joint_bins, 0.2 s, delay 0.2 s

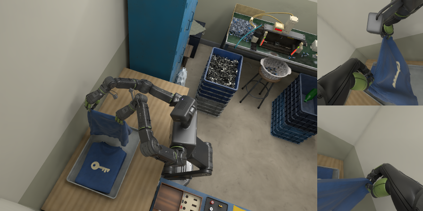R joints 106 11 -61 48 87 -65 -7, 658 4 1235, 26 27 -93, 65 66 37, 2, tips 17 43 122, 25 61 126, 4 58 127, -13 50 121, -28 52 110. L joints 143 12 -100 87 97 -105 98, 450 49 1236, 12 7 -99, -83 -54 -14, 0, tips 17 -47 122, 16 -61 126, 4 -55 125, -13 -51 121, -27 -52 109. Torso joints 364. Base. Camera 238 703 2490, -1 -54 -84, -99 -12 9

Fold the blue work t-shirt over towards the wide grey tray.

128 128 128 128 128 128 128 0 128 128 128 128 128 128 128 128 128 128 128 128 128 128 128 128 128 128 128 128 128 128 0 128 128 128 128 128 128 128 128 128 128 128 128 128 128 128 128 128 128 128
